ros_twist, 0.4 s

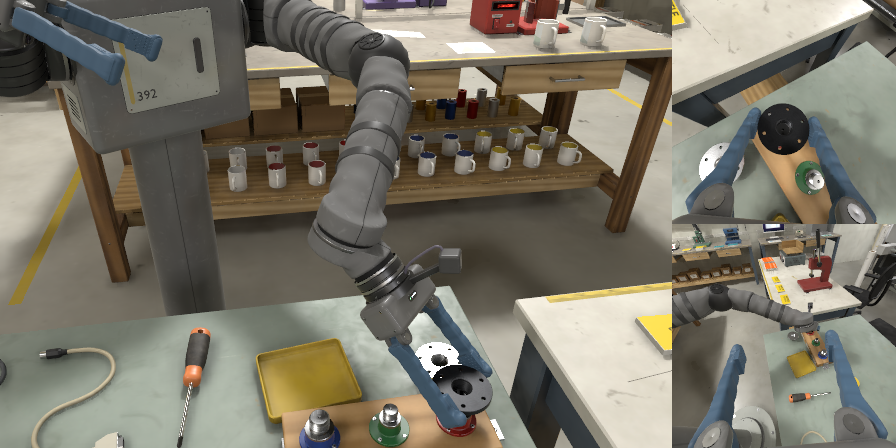R 401 -147 1277, 57 69 -44, 80 -59 10, 124. L 789 63 915, 66 25 -71, 35 -94 0, 72. Camera 1068 -340 1460, -68 50 -54, 59 81 0

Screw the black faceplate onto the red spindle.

right_twist: {linear: {x: 0.000, y: 0.000, z: 0.000}, angular: {x: 0.00, y: 0.00, z: 0.00}}
right_gripper: {position: 0.124}
left_twist: {linear: {x: 0.002, y: -0.001, z: -0.001}, angular: {x: 0.00, y: 0.00, z: -0.74}}
left_gripper: {position: 0.066}
